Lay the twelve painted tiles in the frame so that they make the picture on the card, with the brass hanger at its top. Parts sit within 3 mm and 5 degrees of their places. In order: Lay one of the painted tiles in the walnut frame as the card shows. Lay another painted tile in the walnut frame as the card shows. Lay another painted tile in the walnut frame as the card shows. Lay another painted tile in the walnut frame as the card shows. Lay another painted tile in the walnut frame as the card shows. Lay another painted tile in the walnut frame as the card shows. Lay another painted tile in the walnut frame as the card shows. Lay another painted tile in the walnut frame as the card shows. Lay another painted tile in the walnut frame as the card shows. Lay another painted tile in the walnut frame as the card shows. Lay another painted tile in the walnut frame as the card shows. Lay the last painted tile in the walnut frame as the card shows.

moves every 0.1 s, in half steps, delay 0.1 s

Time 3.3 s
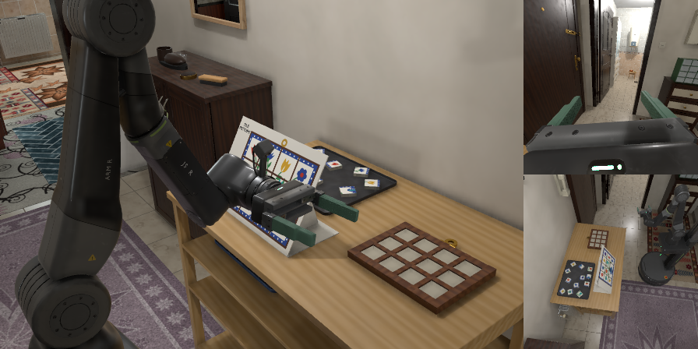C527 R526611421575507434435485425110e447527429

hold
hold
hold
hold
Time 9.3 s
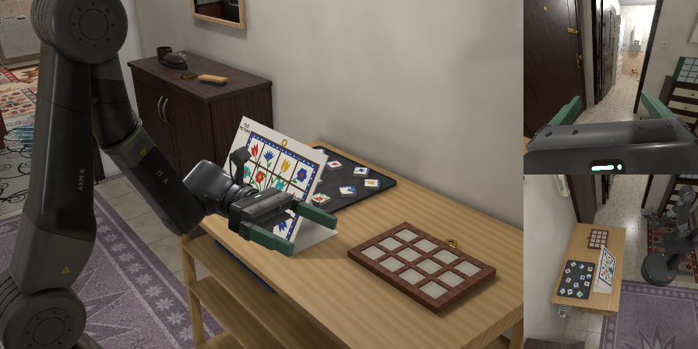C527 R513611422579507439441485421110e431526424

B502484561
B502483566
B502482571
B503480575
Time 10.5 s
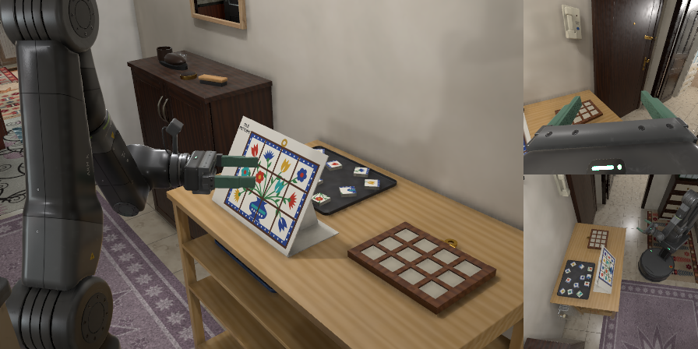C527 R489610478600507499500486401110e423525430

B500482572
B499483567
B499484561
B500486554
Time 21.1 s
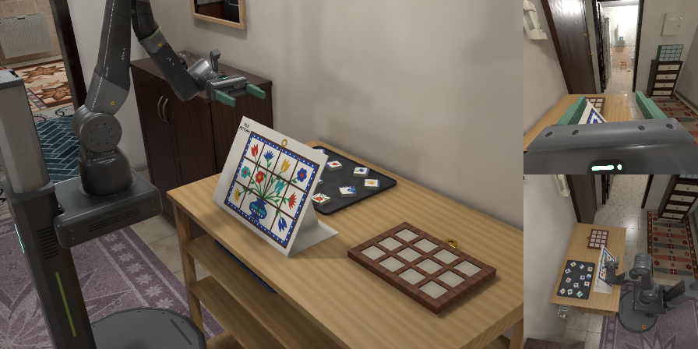C527 R485611589561511422421498438080e411527612

R514516536543510476500
R515518540546512474500
R516518543548512473500
R516518543548514473500
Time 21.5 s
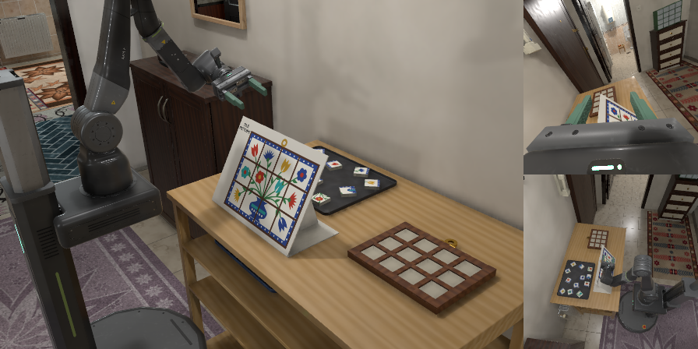C527 R489614598558527423420535451060e409527615

R516520543548516473500
R516522543547518475500
R516520543549520475500
R516520543549522475500
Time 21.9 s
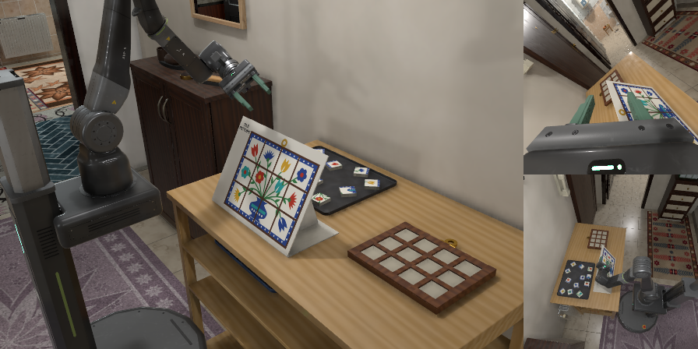C527 R492618606555541427424560476060e408528616

R516520545547522477500
R516520545546524479500
R514520542548526479500
R516522543548526481500
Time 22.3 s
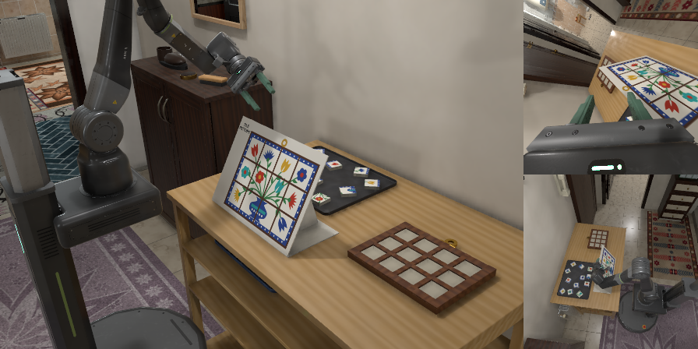C527 R495622616551557436434574513060e409528618

R516522545547528483500
R516522545545530482500
R514522544545530482500
R514522544545530484500
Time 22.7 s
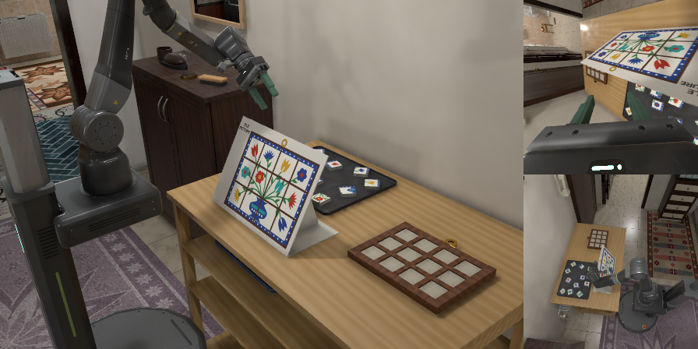C527 R499627626547570447452571551060e410529620

R516522545546532487500
R516522545545534489500
R516522545543536488500
R515522546543536490500
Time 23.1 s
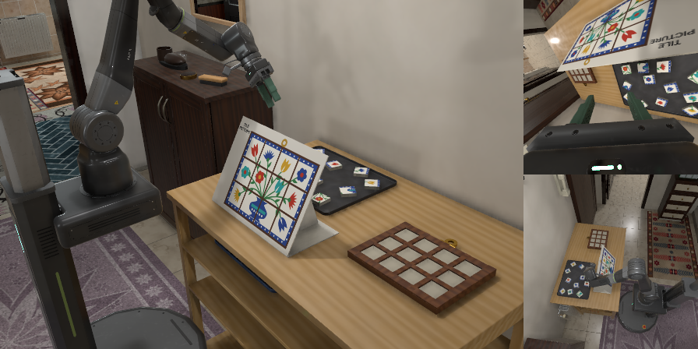C527 R503632637543583463478549585060e413531623

R515522546544536493500
R516522545544538493500
R516524545542540494500
R515526546541540496500
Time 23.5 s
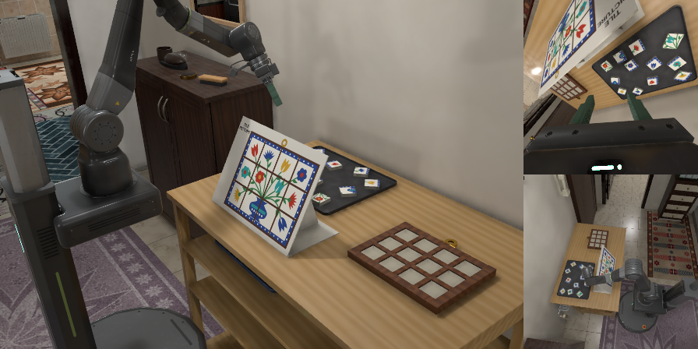C527 R507637647539590479507520598060e417533625

R515526546540540498500
R516524545540540498500
R516526545540542500500
R515526546539542502500
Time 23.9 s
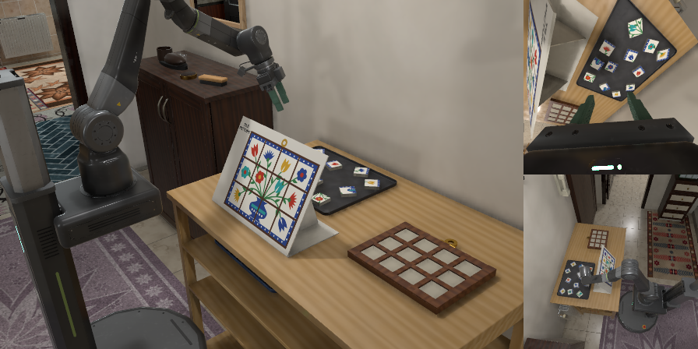C527 R510642657536593495538491592060e421536627

R517528547539542503500
R518528545538542505500
R516530545538542505500
R515530546538544507500
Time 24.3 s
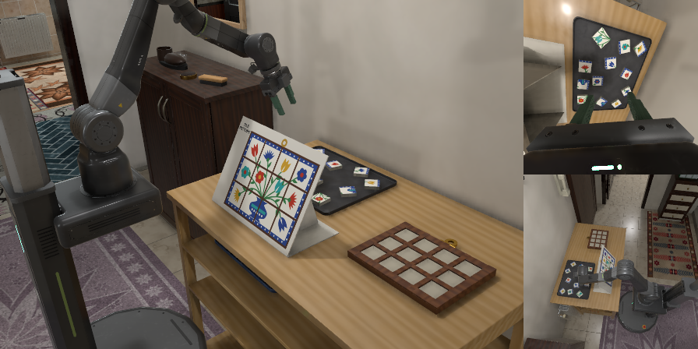C527 R514648668533594511565469570060e426540630

R515532546537544509500
R518532545535544509500
R518536545534544511500
R518538545534544512500
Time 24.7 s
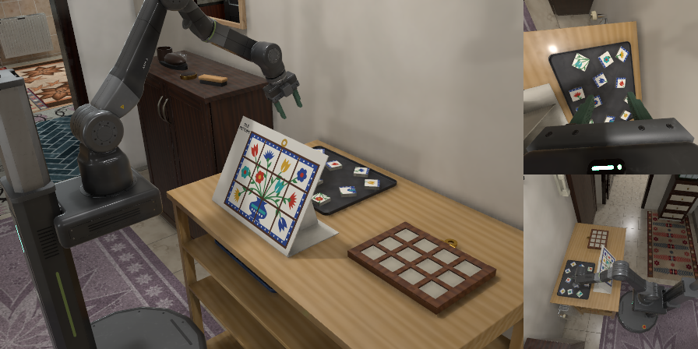C527 R518656678532592524586461534060e432546634

R518540545534544512500
R516544545533544514500
R516548545535544517500
R518552543533544516500
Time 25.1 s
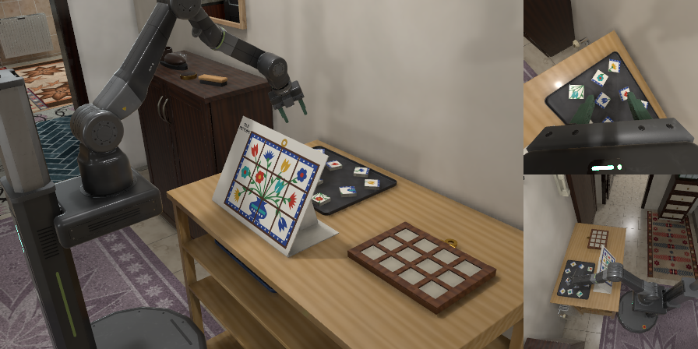C527 R522665688532588535595468494060e438553639

R518558543532544518500
R518570543531544520500
R517582541529542521500
R512592535521536519500
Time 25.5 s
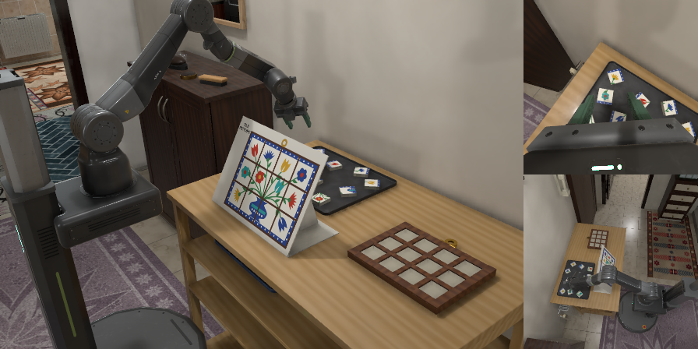C527 R525678696532584543591485462060e444562643

R509592526516528515500
R504578516509518511500
R503560505504508507500
R499538502
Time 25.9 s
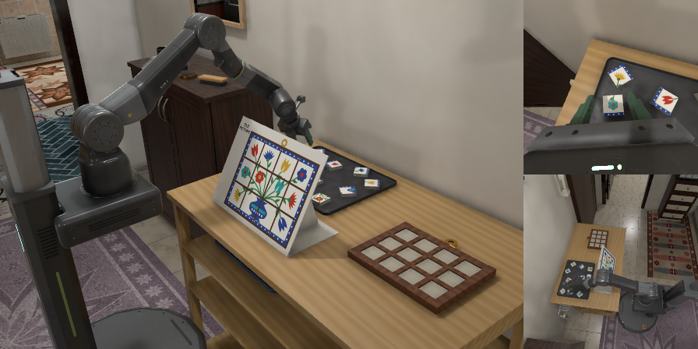C527 R527697702530584545583500445060e452578650

R498522499
R498508499500500500500
hold
hold
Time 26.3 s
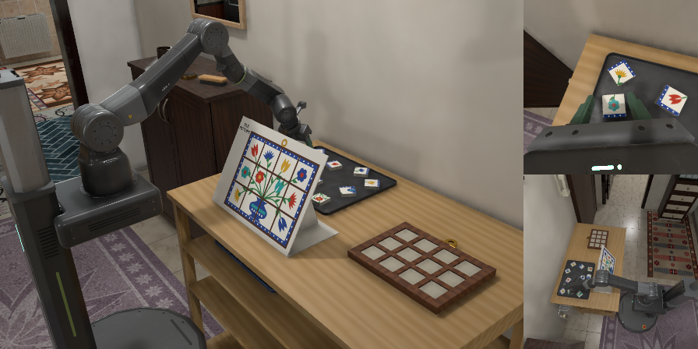C527 R527700702530584545583500445060e453581651

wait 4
R499502498
hold
hold
hold
R495520488501502502500
R494536479503504505500
R495536484
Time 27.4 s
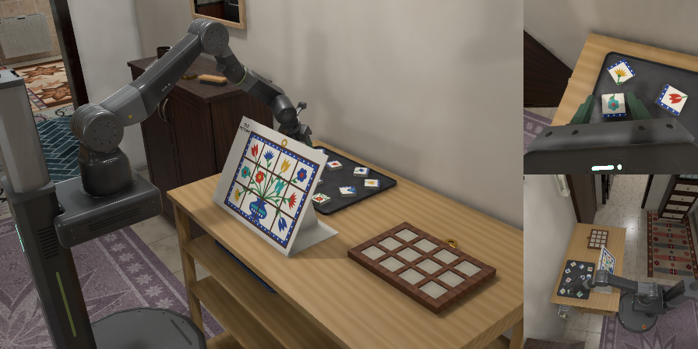C527 R527701701530584546583501444060e454581650

R497520495
R498512499
R498508499
hold
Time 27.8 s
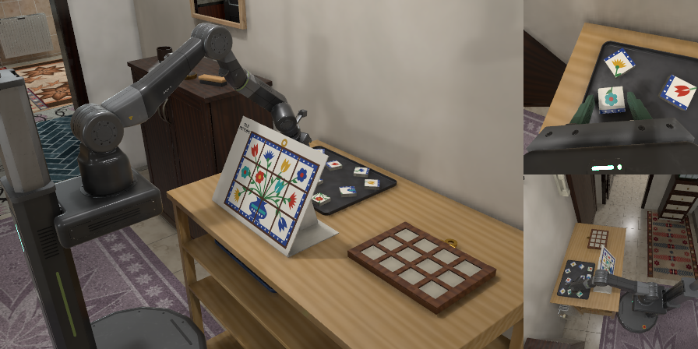C527 R526707699529584546582503443060e456585650

hold
R499500498502500501460
R499500498502500501460
R501500498500500500460
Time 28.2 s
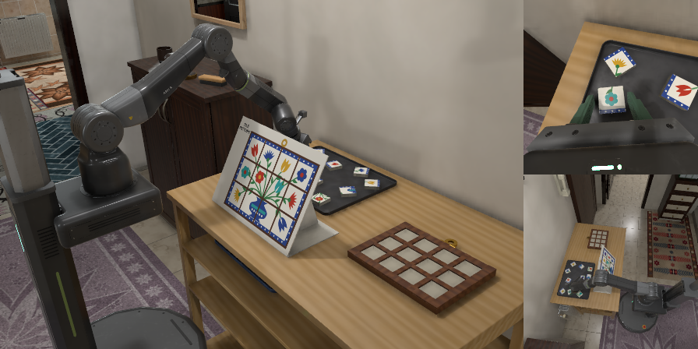C527 R526707699529584546582503443060e456585650

hold
R498502499500500500460
R498502499500500500478
hold
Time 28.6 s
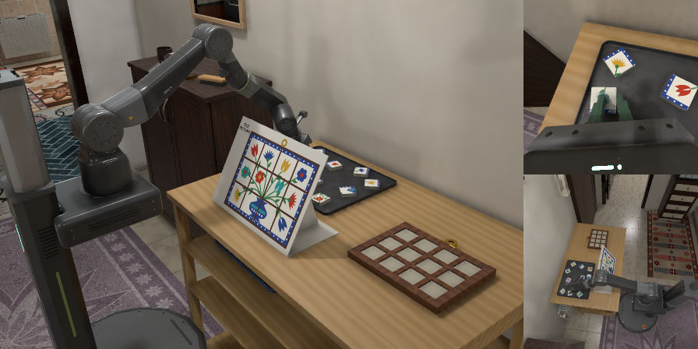C527 R527707699529584546582503443020e456585650

hold
hold
hold
hold
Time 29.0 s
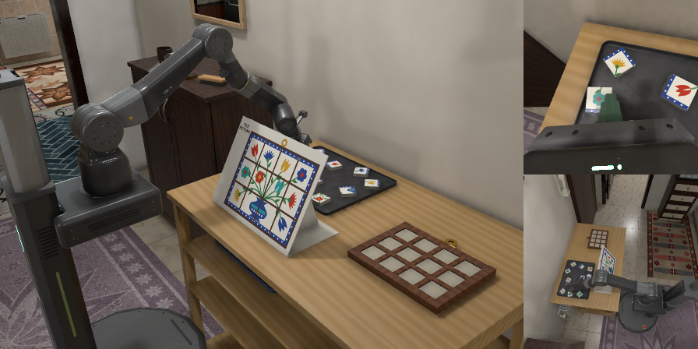C527 R527707699529584546582503443000e456585650

hold
R498492499500500500540
R498482499500500500540
R498470499501500498540
R498468499500500500540
R500478500500500500540
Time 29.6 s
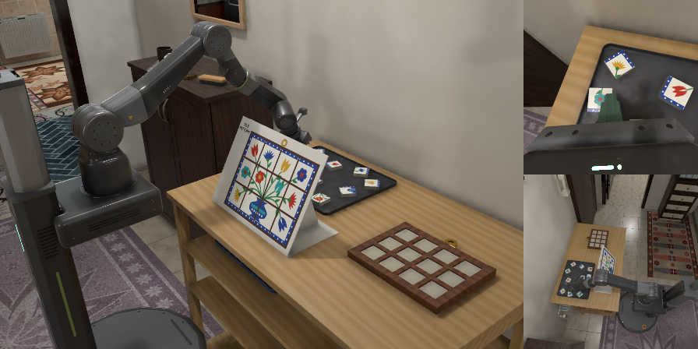C527 R526703699529584546582503443001e454581649

R498494499500500500540
R498500499500500500525
hold
hold
